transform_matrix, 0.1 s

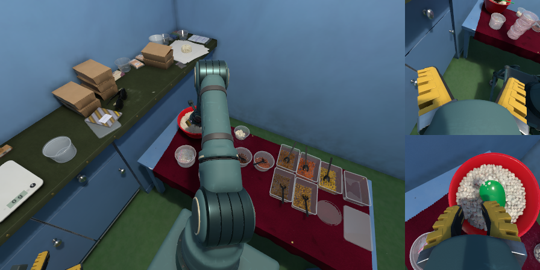R 438 -670 163, 51 -28 -81, -36 -93 9, 34. L 441 99 247, 17 -79 -59, -97 -23 2, 87. Camera 46 -66 917, 30 -55 -78, -88 -47 0
right matrix: 0.779 -0.363 0.511 0.438 -0.247 -0.927 -0.282 -0.670 0.576 0.093 -0.812 0.163; gripper: 0.034
left matrix: 0.148 -0.974 0.171 0.441 -0.571 -0.226 -0.789 0.099 0.807 0.019 -0.590 0.247; gripper: 0.087

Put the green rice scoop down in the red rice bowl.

right matrix: 0.846 -0.440 0.302 0.484 -0.344 -0.883 -0.320 -0.644 0.407 0.167 -0.898 0.159; gripper: 0.033
